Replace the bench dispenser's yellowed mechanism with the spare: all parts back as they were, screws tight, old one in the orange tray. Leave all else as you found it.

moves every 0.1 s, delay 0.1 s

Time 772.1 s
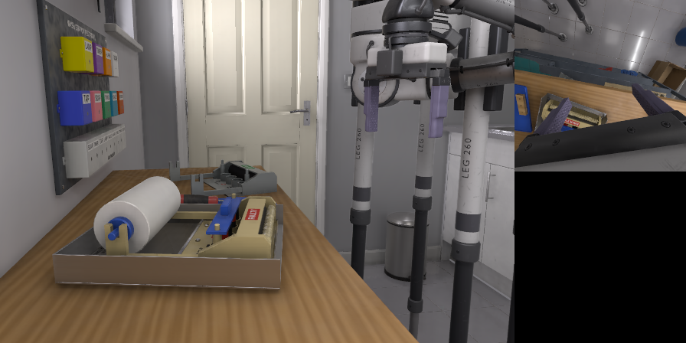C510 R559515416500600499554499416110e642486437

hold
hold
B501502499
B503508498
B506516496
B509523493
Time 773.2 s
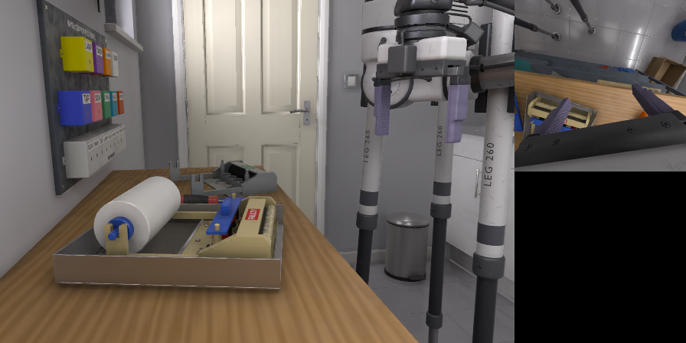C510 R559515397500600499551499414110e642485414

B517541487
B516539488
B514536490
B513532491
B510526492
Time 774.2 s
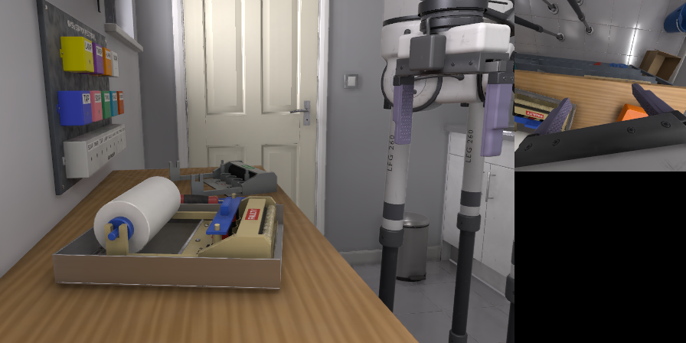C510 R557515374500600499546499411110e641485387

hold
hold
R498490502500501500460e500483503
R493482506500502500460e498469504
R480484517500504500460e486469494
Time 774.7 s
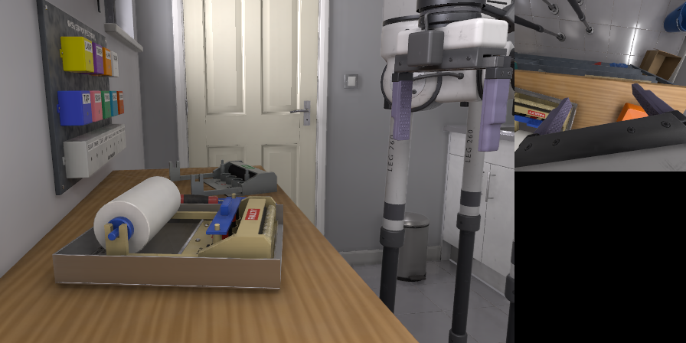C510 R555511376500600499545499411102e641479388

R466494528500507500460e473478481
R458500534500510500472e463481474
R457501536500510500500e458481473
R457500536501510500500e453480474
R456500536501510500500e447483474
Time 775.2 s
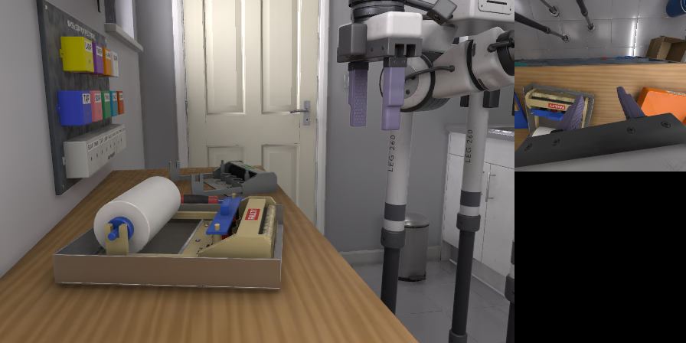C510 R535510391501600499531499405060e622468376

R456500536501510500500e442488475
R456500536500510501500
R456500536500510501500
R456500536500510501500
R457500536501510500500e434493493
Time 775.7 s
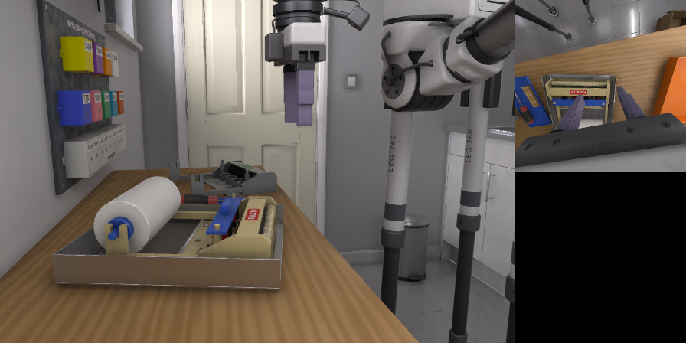C510 R512510409500600499514499401060e591461367

R457500535501510500500e430504494
R457500535500511500500e428510497
R458500534500510501500
R465501529500508501500
R473501522500506501500
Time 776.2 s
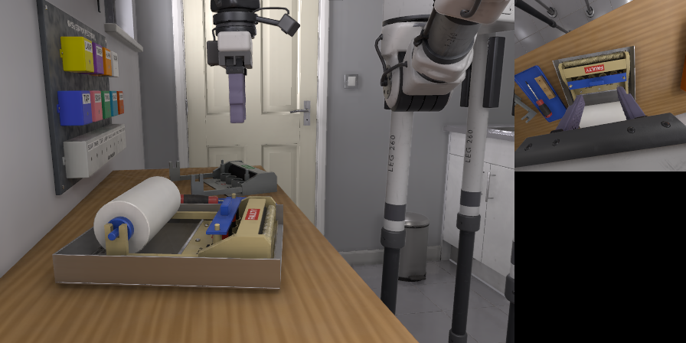C510 R491510426501600500497500400060e558462367

R486501512
R495500504
hold
hold
R500502499500491500500
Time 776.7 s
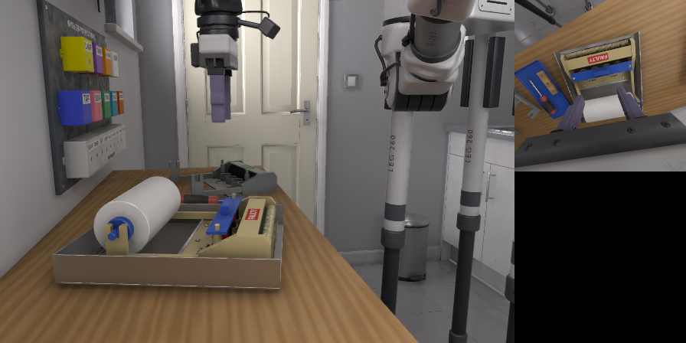C510 R487510429500600500494500400060e553461368

R500505499500481500500e500504498
R501508499500471500500e500507497
R501510500500465500500e502501499
R500511500500460500500e500504499
R500510500500459500500e500504498
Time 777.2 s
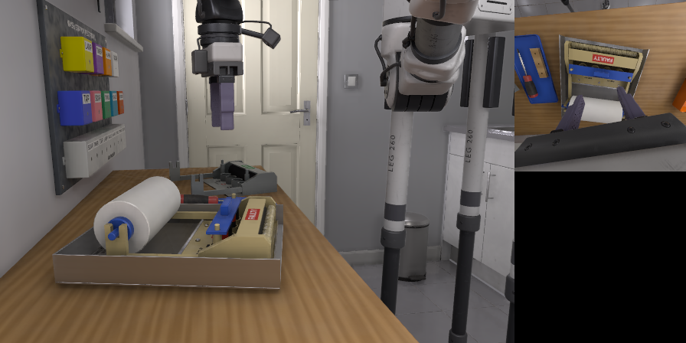C510 R487514429500600500543500410060e553462368

R501511499500459499500e502500499
R501511499500460500500e501504498
R501511500500460500500e500506498
R500511500500459500500e500503499
R500511499500459500500e499507498
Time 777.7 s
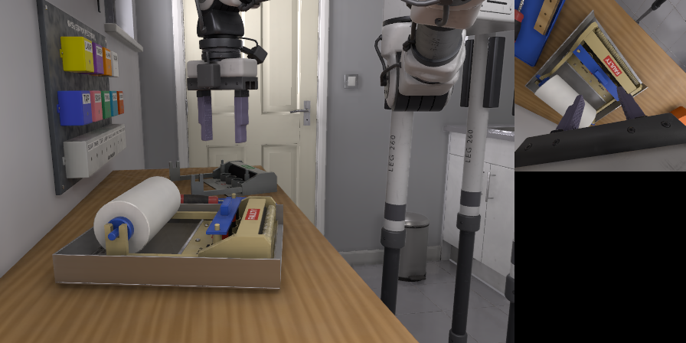C510 R488520429500600500592500460060e553464367

R501511499500459500500e500506498
R501511500500459500500e502497501
R500511500500459499500e501498500
R501510500500460499500e499506498
R500511499500460500500e500503499
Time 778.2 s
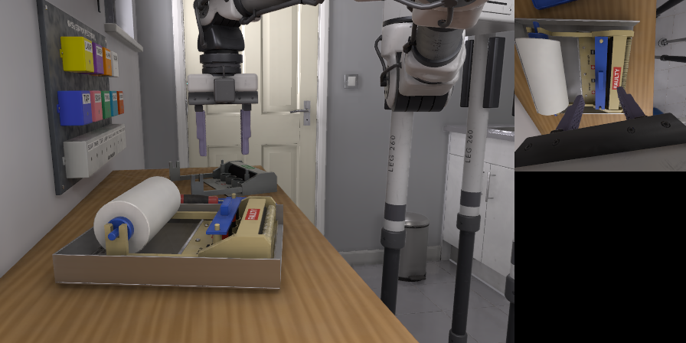C510 R488525429500600500595500531060e553466366

R500511499500459500500e503494501
R501511500500459500500e500500500
R501511500500459500500e498509498
R501513499500460500500e499506499
R500516499500460500500e501497501
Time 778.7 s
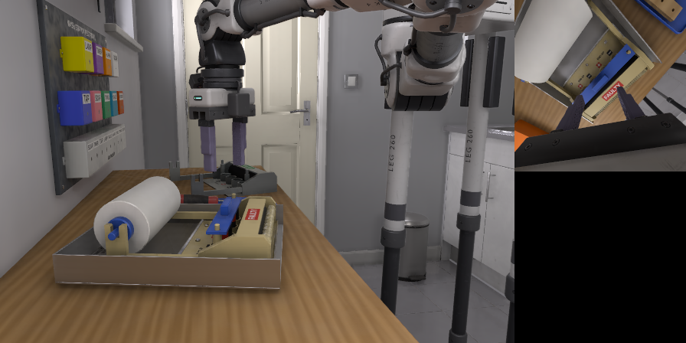C510 R488531428500600500552500586060e553467366

R501517500499461500500e499494502
R501520500500469499500e498498501
R500521500500479500500e497502500
R500515500500490500500
hold
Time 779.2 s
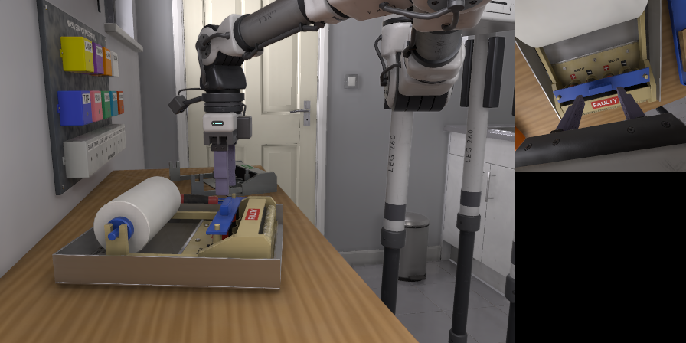C510 R488541428500600500507500600060e552466367

R500500500500500500500
hold
R500501500
R500506500
R501512500
R501515500
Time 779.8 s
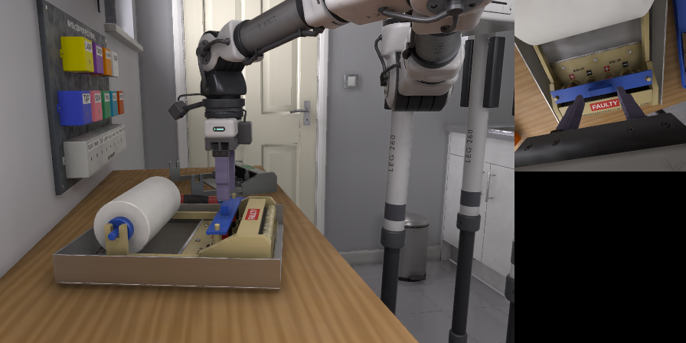C510 R488543428500600500507500600060e552467366

R501515500
R500513500
R500512500
R500508500
hold
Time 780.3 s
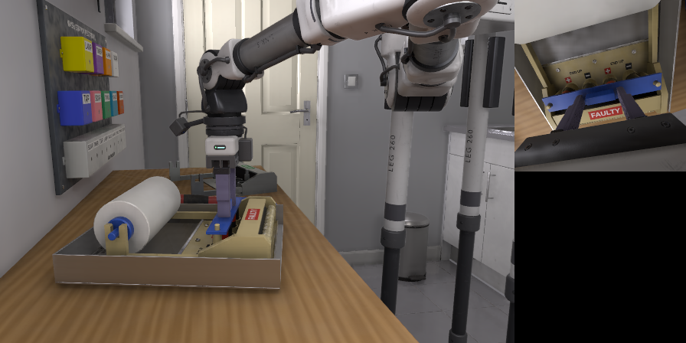C510 R488549428500600500507500600060e550470366

hold
R500502500500500500460
R500502500501500500460
R500502500501500500460
R500502501501500499460
R500502500501500499490
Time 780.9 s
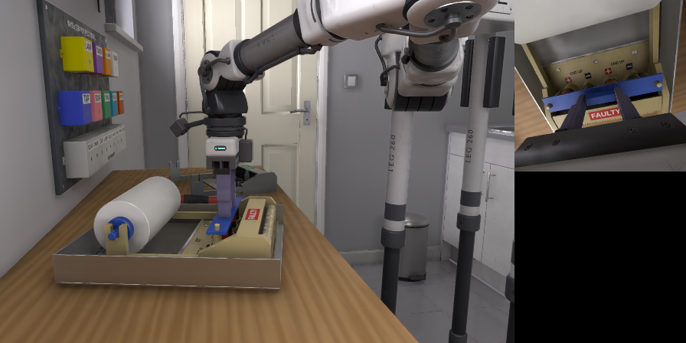C510 R488549428499600499507501600048e550470366

R500502500501500500490
R500502500501500500490
hold
hold
hold
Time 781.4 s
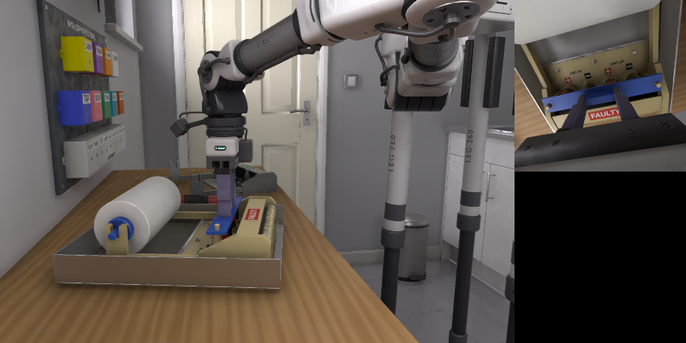C510 R488549428500600499507501600047e550470366

hold
hold
R500497500
R500492500
R500488500
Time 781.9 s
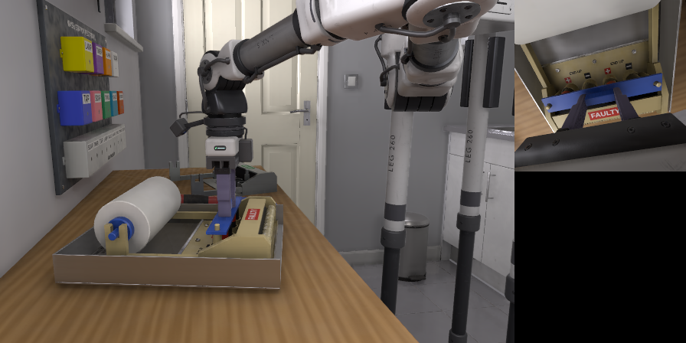C510 R488548428500600502507498600047e551470366

R500485499
R500484499
R500481499
R500467498497501500500e503486504
R500460495498504500500e506501498
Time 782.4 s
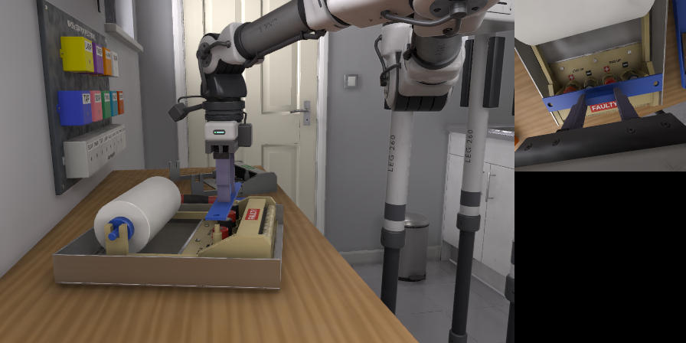C510 R488539428500600500508500600047e553466366

R497469481500517500500e513514492
R496481466501530500500e519519490
R495491457500539500500e523517490
R495497455500541500500e522511493
R495500455500542500500e520511494
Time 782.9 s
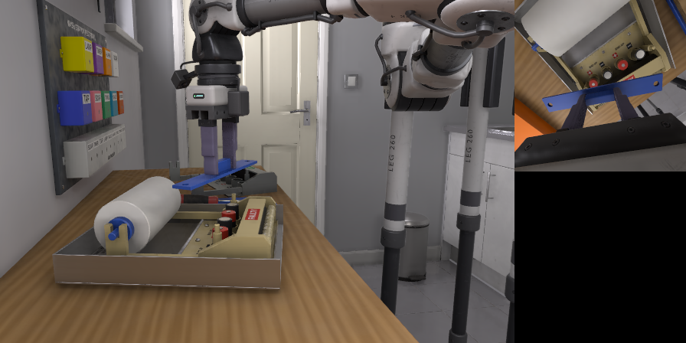C510 R487529412500600500555500584047e562473362

R495500454500542501500
R494501454500542501500
R494502454499542501500
R495508455499541500500
R496516458500539500500
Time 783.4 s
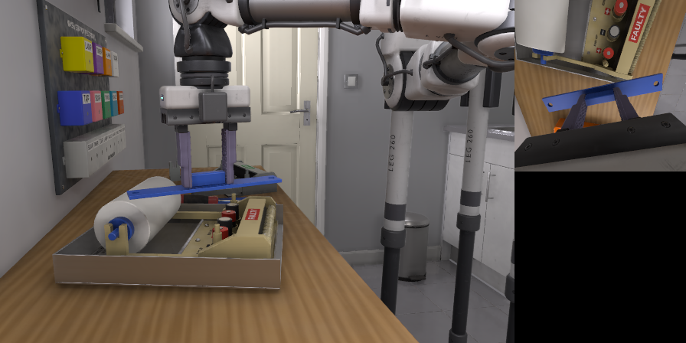C510 R485530388500600500597500526047e570481360

R496529467500531500500
R497539478500521501500
R499545490499511501500
R500546497
R500545500
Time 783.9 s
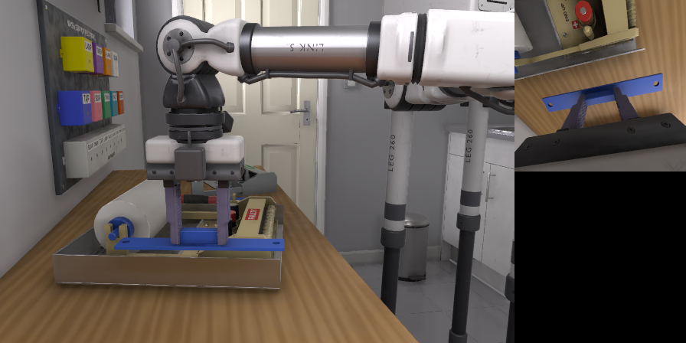C510 R484549378500600500600500493047e572493359

R500542501
R500532501
R500521500
R500513500
R500509500
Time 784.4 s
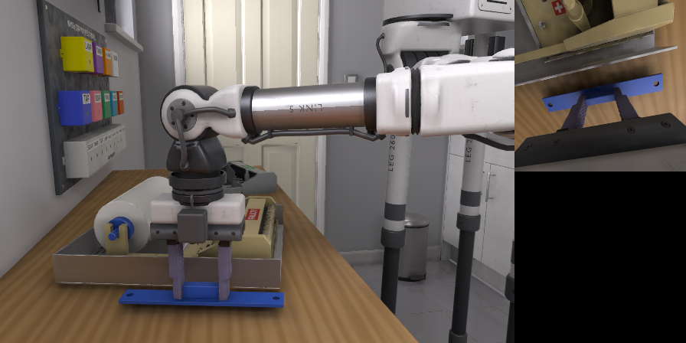C510 R484564378500600500600500493047e572500359

R500505500
hold
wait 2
R500500500500500500511
hold
hold
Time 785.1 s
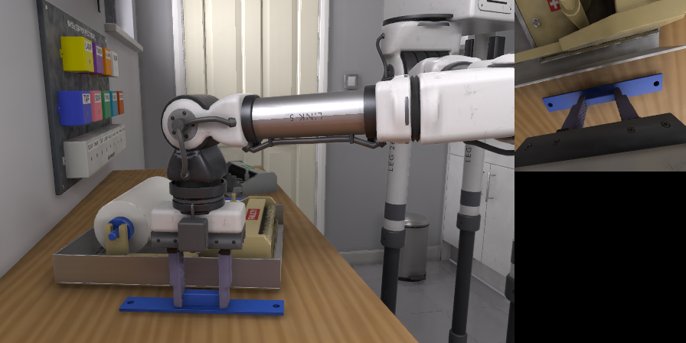C510 R484566378500600500600500493048e572500359

hold
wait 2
R500496500
R500491500
R500486500
R500485500
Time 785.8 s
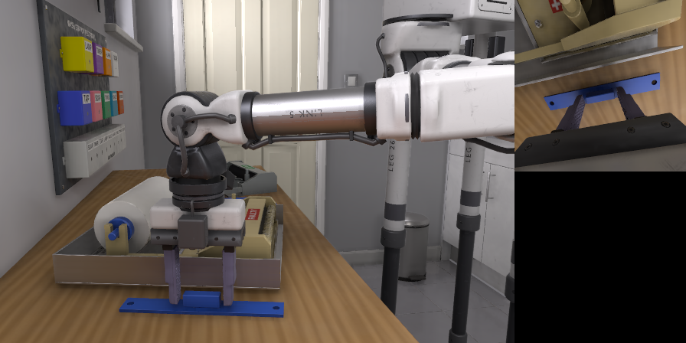C510 R484563378500600500600500493058e572499359

R500488500
R500494500
R500498500
hold
hold
R500489500500500500475
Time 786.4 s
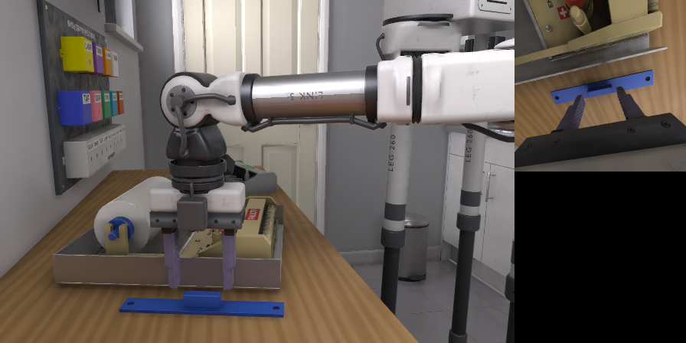C510 R484559378500600500600500493058e572497359

R500476500e499491499
R500461503
R501455509
R503457523
R504467537
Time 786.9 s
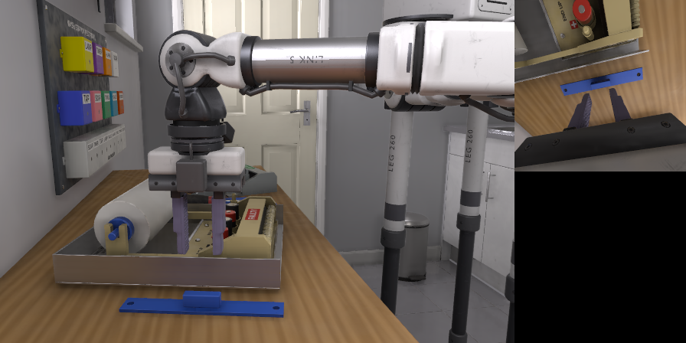C510 R484543381499600500600501493033e572488359

R505481548
R505493553
R506499554501500499500
R506502554
R505507551
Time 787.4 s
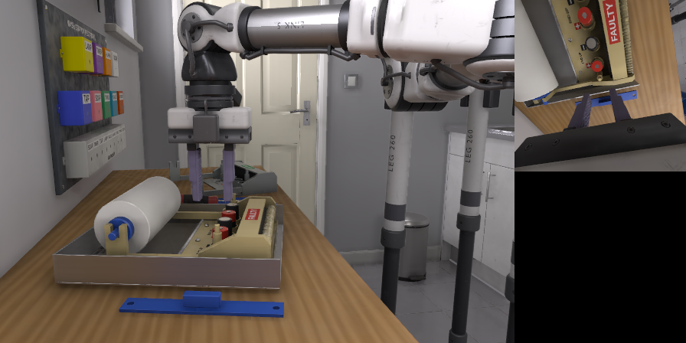C510 R486536406500600500600500493033e563484360

R505514546
R504521531
R502524516
R501516505
R500506501
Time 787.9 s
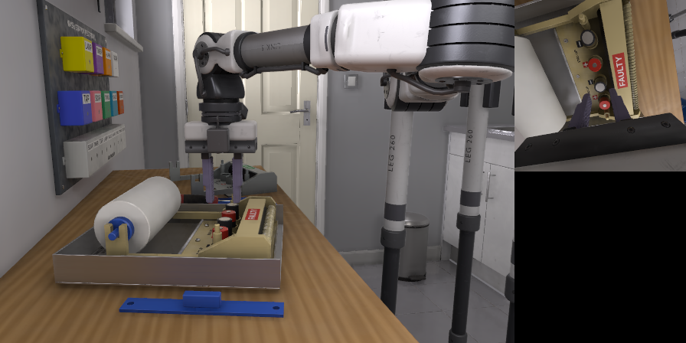C510 R488545422500600500600500493033e554487362

hold
hold
R500506500
R501512500e501508499
R501515500e499512500
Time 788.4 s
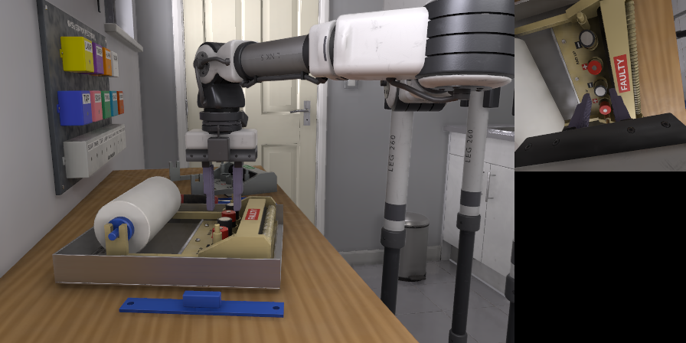C510 R488548422500600500600500493033e554488361

R500514500
R500513500
R500512500
R500508500
R500503500
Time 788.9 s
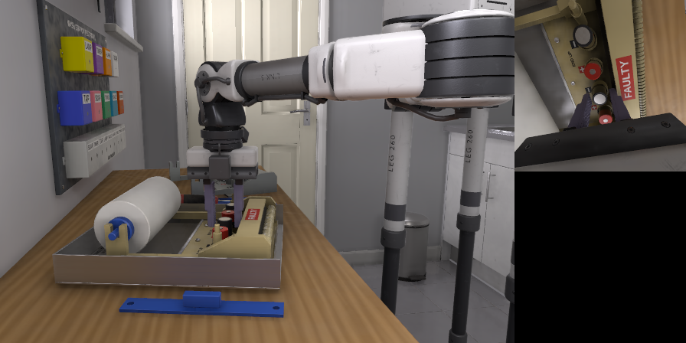C510 R488554422500600500600500493033e554492361

hold
hold
R500500500500500500493
hold
hold
hold
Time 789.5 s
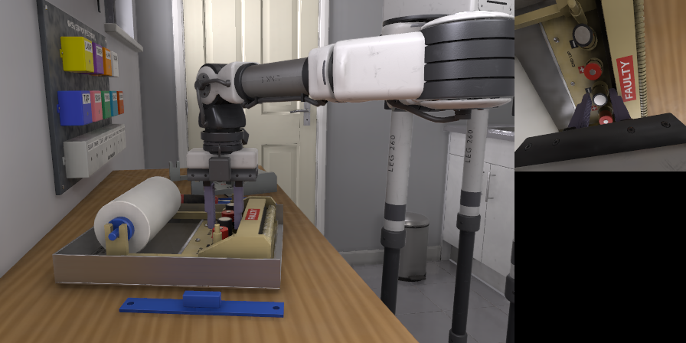C510 R488554422500600500600500493027e554492361

R500500500500500500493
hold
hold
hold
R500492500500500500493
R500483500500500500504
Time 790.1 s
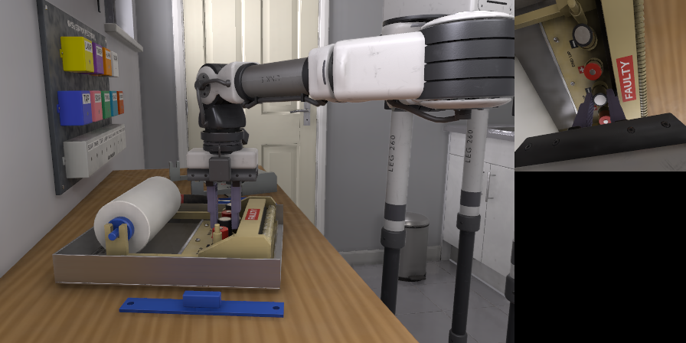C510 R488553422500600500600500493024e554492361

R500475500
R500471499
R500462498
R499455495
R498460481
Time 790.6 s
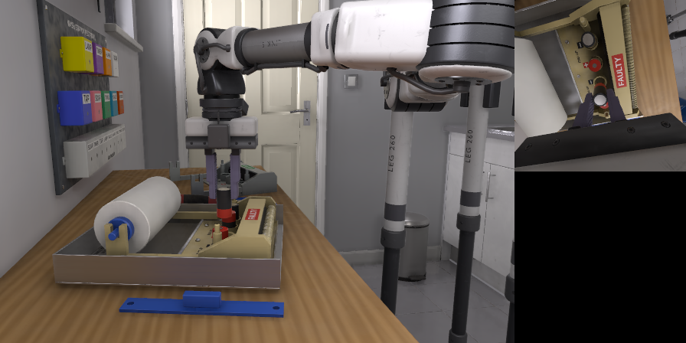C510 R488536422500600500600500493024e555483362

R496473464
R494487451
R494495447
R494500445
R494501445
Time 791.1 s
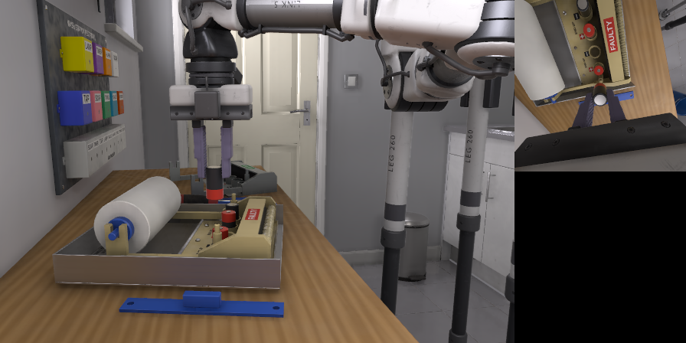C510 R486529399500600501600500493024e567482360

R494501445
R494503446
R494512449
R495524456
R496538470
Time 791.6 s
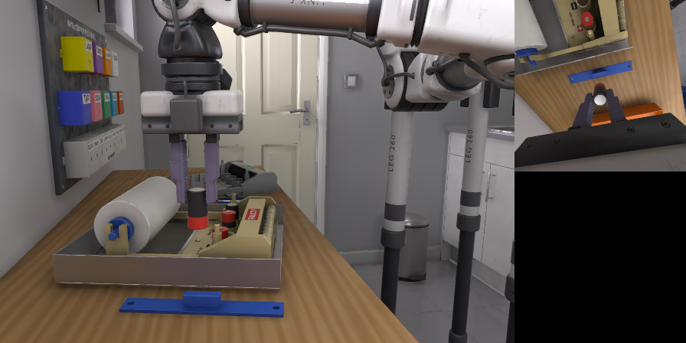C510 R484534372500600501600500493024e572486359

R498548485
R499549495
R500544500
R500531501e502518500
R500519501e503513500
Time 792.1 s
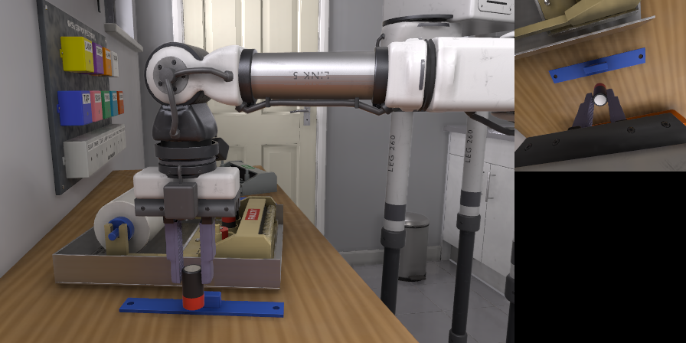C510 R483556368500600500600500493024e573497359

R500511500
R500509500
R500505500
hold
hold
R500501500500500500510
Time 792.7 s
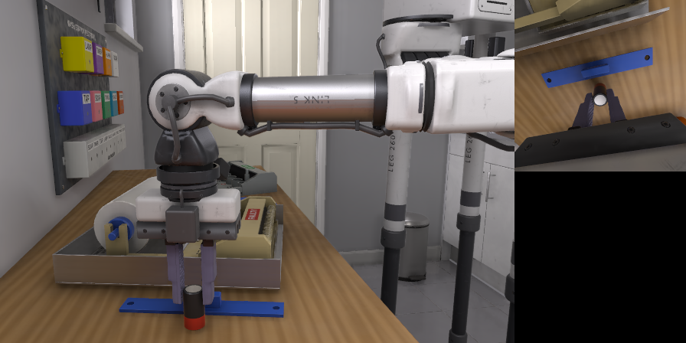C510 R483559368500600500600500493024e573499359

R500501500500500500509
hold
hold
hold
hold
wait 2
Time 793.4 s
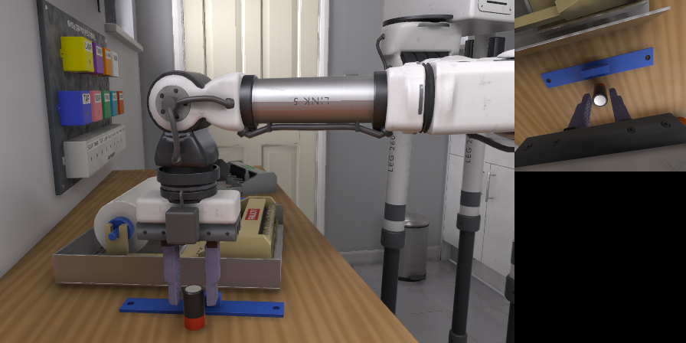C510 R483559368500600500600500493033e573500359

R500489500
R500476501
R501461503
R501455509
R502457522
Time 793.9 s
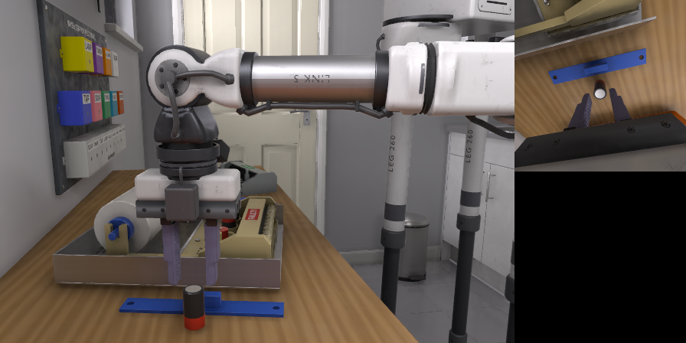C510 R483548369500600500600500493033e573492359

R504467536
R505481547
R505492552
R506499555e486500501
R506500555
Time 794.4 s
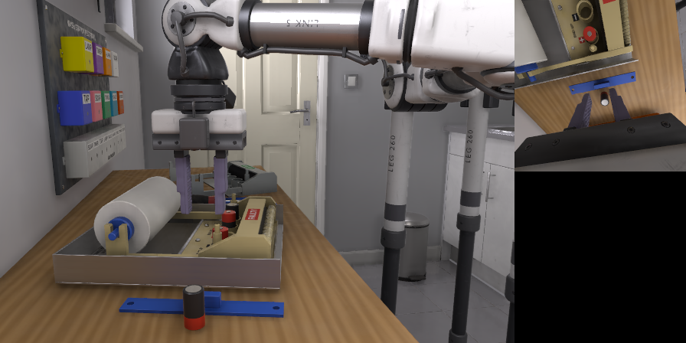C510 R485536390500600500600500493033e568487359

R506500554
R506500554
R506501554
R506502554
R506508551
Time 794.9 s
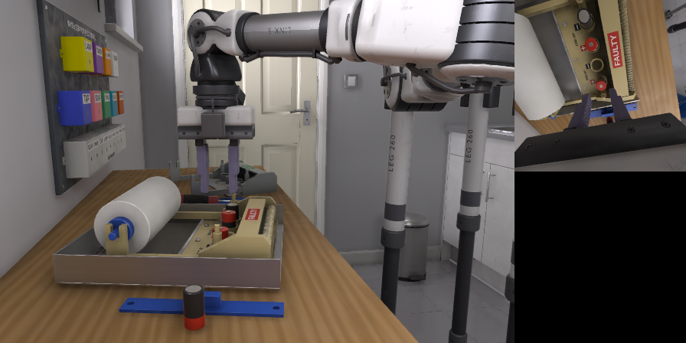C510 R487537418500600500600500493033e555485361

R505515545
R503521530
R501523515
R501516504
hold
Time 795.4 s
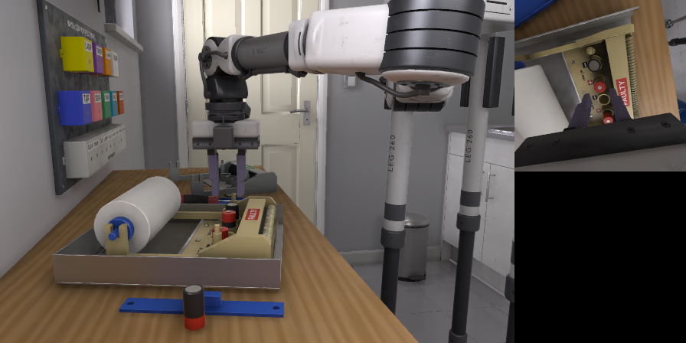C510 R489545434500600500600500493033e546487364

R500500500
hold
R499501500
R499506500
R500511500
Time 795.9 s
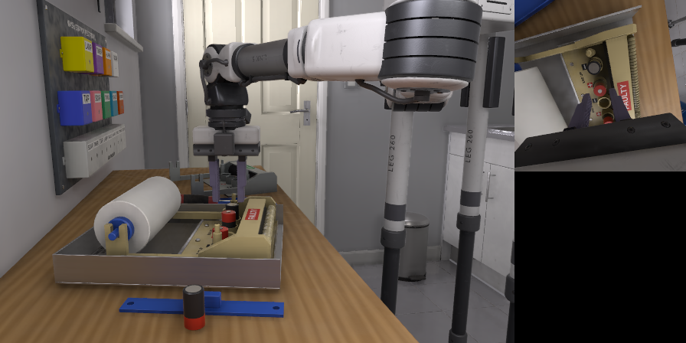C510 R489546434500600500600500493033e546488364

R500514500
R500514500
R500513500
R500511500
R500507500
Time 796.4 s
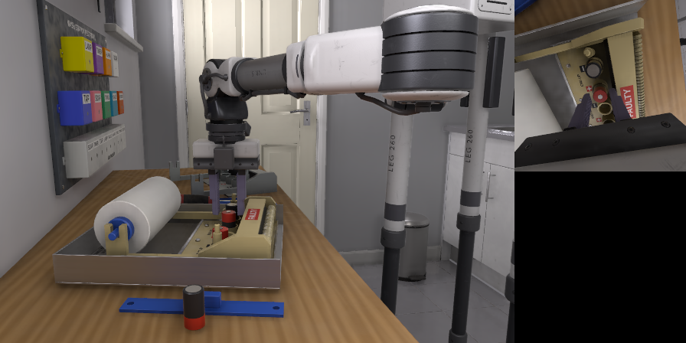C510 R489553434500600500600500493033e545491364

R500503500
hold
hold
R500500500500500500493
hold
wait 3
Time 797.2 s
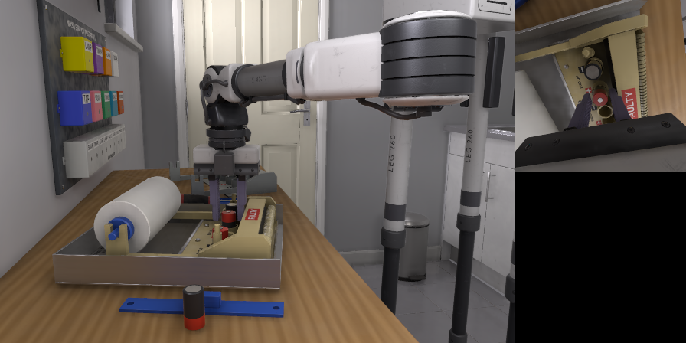C510 R489554434500600500600500493030e545491364

R500500500500500500493
hold
hold
hold
R500500500500500500493
R500500500500500500504
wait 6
R500492500
R500483500e501494500
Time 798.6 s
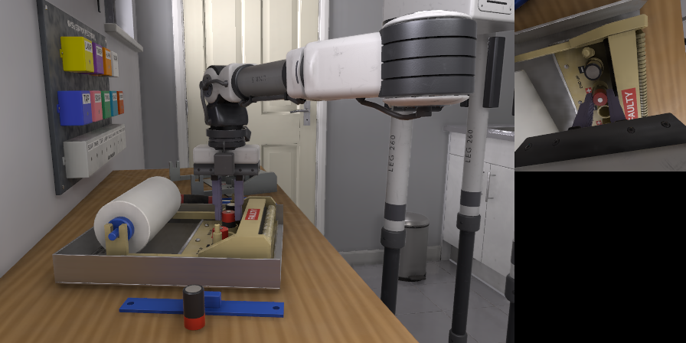C510 R488554434500600500600500493024e545491364

R500474500e501491500
R500470500
R500461498
R500455494
R502460479
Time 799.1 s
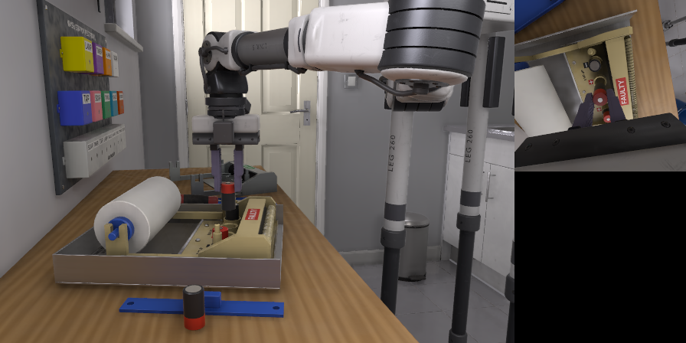C510 R489536433499600500600501493024e547483364

R504474463
R506488450
R506496446
R507500445
R506500445
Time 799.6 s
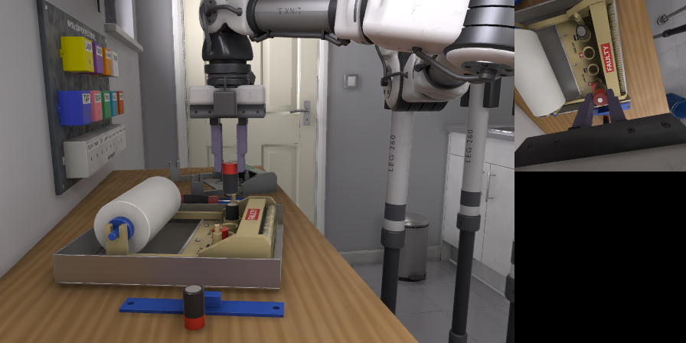C510 R492529410500600501600500493024e566484360

R507500445
R507500444e535493500
R507501444e531488502
R506502445
R506511449
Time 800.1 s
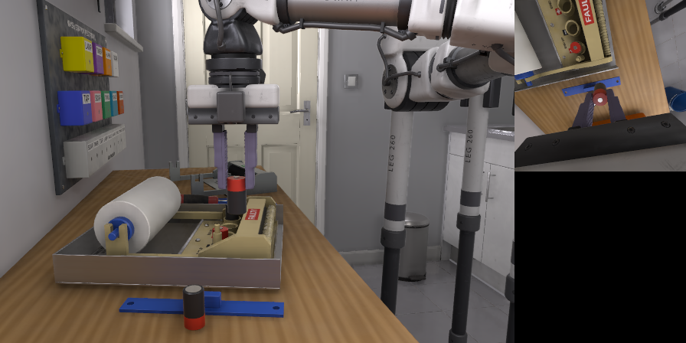C510 R496529381500600501600500493024e583483360

R505522454
R504537468
R502547483
R501550494
R500544499
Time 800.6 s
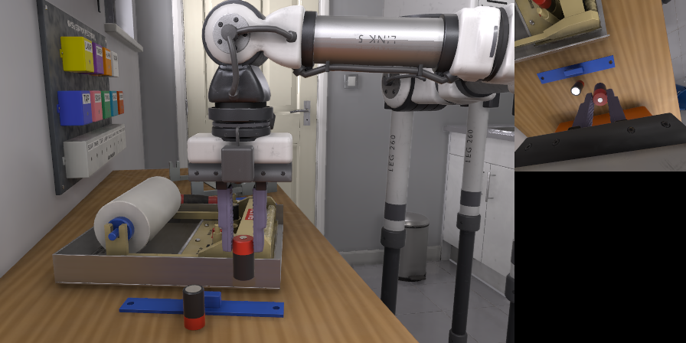C510 R498548367500600500600500493024e588493360

R500532501
R500519501
R500512500
R499509500
hold
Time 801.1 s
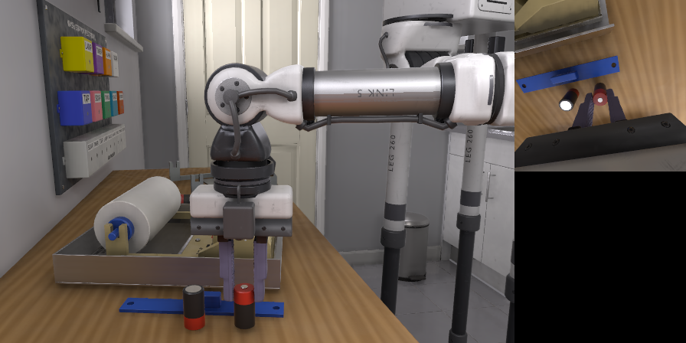C510 R498559367500600500600500493024e588498360

R500501501
hold
hold
R500501500500500500510
R500501500500500500509
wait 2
